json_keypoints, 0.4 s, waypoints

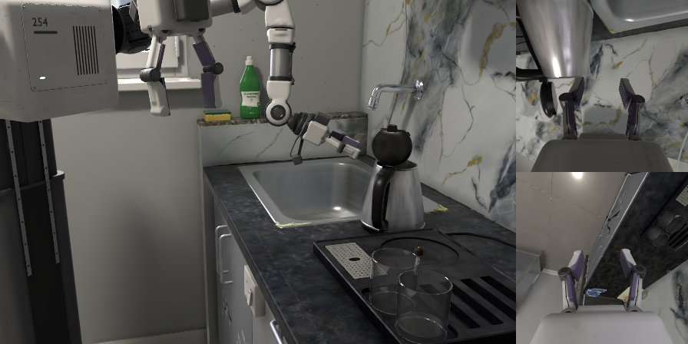R 670 -256 389, 11 0 -99, 33 94 3, 61. L 615 476 177, 83 37 -42, -37 93 8, 59. Camera 1056 -725 470, -50 82 -27, 85 52 -1
{"right": {"points": [656.7, -256.0, 508.3, 656.4, -294.7, 387.7, 682.9, -218.1, 390.3]}, "left": {"points": [515.4, 431.8, 227.6, 600.4, 512.4, 180.5, 629.7, 439.2, 174.5]}}

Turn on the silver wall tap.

{"right": {"points": [656.7, -255.7, 508.4, 656.4, -294.3, 387.7, 682.9, -217.9, 390.4]}, "left": {"points": [494.5, 545.5, 258.6, 551.8, 653.2, 222.6, 605.9, 589.3, 215.7]}}
